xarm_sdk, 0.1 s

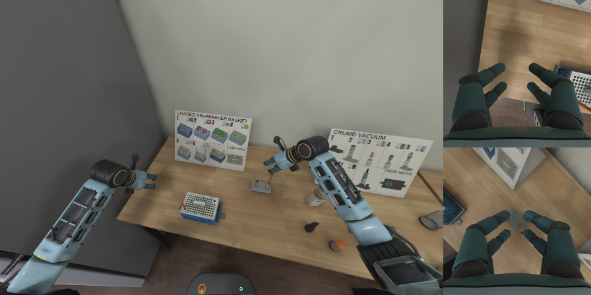R 532 -217 387, 37 27 -89, 57 -82 -1, 21, tips 19 -19 131, 19 19 131, -19 19 131, -19 -19 131. L 460 315 355, 39 0 -92, 0 -100 0, 36, tips 19 26 131, 19 -26 131, -19 -26 131, -19 26 131. Base. Head 0 47. Camera 133 0 926, 68 0 -73, 0 -100 0
right.set_servo_cartesian([531.9, -217.1, 386.9, -179.2, -27.1, 34.1])
right.set_gripper_position(163)
right.move_thumb(19.0, -18.8, 131.2)
right.move_index(18.6, 18.8, 131.4)
right.move_middle(-18.6, 19.4, 131.1)
right.move_ring(-18.6, -19.3, 131.2)
left.set_servo_cartesian([460.1, 315.3, 355.4, -179.8, -22.8, -0.2])
left.set_gripper_position(272)
left.move_thumb(18.6, 25.8, 131.4)
left.move_index(18.6, -26.2, 131.3)
left.move_middle(-18.6, -26.1, 131.3)
left.move_ring(-18.6, 26.1, 131.2)
base.move(0.0, 0.0, 0.0)
head.move(0.0, 47.0)

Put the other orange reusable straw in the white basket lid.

right.set_servo_cartesian([532.1, -217.0, 381.3, -180.0, -27.2, 34.0])
right.set_gripper_position(162)
right.move_index(18.6, 18.9, 131.3)
right.move_middle(-18.6, 19.1, 131.0)
right.move_ring(-18.6, -18.5, 131.1)
left.set_servo_cartesian([460.0, 315.5, 355.4, -179.8, -22.8, -0.2])
left.set_gripper_position(271)
left.move_thumb(18.5, 25.9, 131.4)
left.move_middle(-18.6, -26.5, 131.2)
left.move_ring(-18.6, 26.5, 131.1)
base.move(-0.1, 0.1, 0.0)
head.move(0.1, 47.0)
